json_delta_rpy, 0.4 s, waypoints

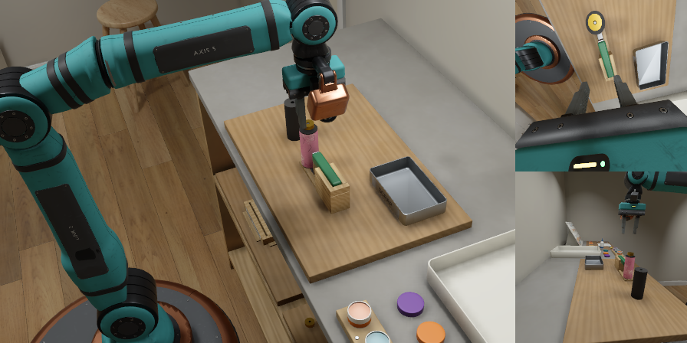R 493 -208 228, 0 -1 -100, 94 -34 0, 45. Camera -154 -1069 1033, 38 65 -65, 81 -57 -10

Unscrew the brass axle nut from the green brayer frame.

{"arm": {"position": {"x": 37.3, "y": 83.3, "z": -50.2}, "rotation": {"roll": 0.3, "pitch": -0.1, "yaw": -28.5}}}
